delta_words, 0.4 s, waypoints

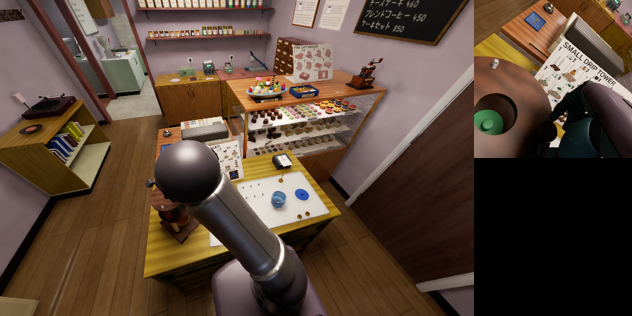R -266 652 464, 1 100 -1, -27 1 96, 21, tips 15 22 124, 15 72 126, 6 44 74, -10 40 66, -22 39 59. Base. Camera 978, 0 70 72, 100 0 0

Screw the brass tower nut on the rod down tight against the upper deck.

R right 0 ccw 31 close 1t499500500i500499499m500500500r500500500l500500500 B500500500
